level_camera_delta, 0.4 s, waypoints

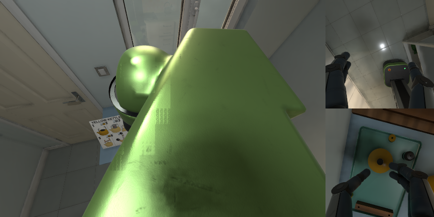R 27 928 703, 21 97 14, 55 0 -83, 42, tips 0 -30 146, 12 28 146, -12 29 147. L -612 822 -285, -10 99 3, 27 0 96, 126, tips 0 75 145, 12 -74 147, -12 -74 147. Base. Head -85 57. Camera 1030, 0 83 55, 100 0 0

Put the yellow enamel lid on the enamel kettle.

R514559508500500499501t500500500i500500500m500500500 L500500500500500500500 B500500500
